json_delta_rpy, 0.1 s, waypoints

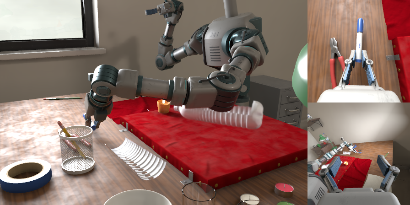R 346 -243 1133, 65 76 -7, 72 -64 -27, 96. L 640 348 782, 22 -61 -76, -96 -25 -7, 16. Base. Camera 592 1272 1124, -15 -95 -29, -99 16 1

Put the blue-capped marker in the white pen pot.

{"right": {"position": {"x": -0.2, "y": 0.1, "z": -0.1}, "rotation": {"roll": 0.0, "pitch": -0.1, "yaw": 0.0}}, "left": {"position": {"x": 2.2, "y": 12.4, "z": 29.2}, "rotation": {"roll": 3.5, "pitch": -6.7, "yaw": -0.7}, "grip": 0.00}}
